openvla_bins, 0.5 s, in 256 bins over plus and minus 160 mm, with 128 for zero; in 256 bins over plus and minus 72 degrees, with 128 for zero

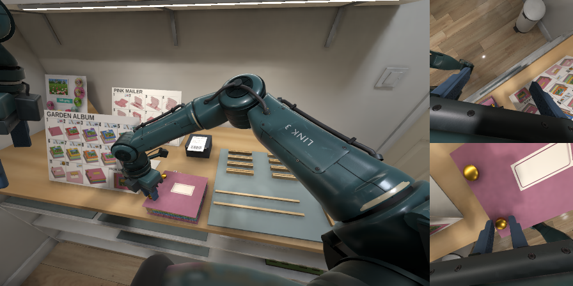R -219 176 490, 0 80 61, 90 26 -34, 27. L -350 25 245, -30 87 40, -56 -50 66, 108. Base. Camera 509, 0 -80 -61

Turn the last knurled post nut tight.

128 128 128 128 47 67 63 128 128 128 128 128 128 250 128 128 128
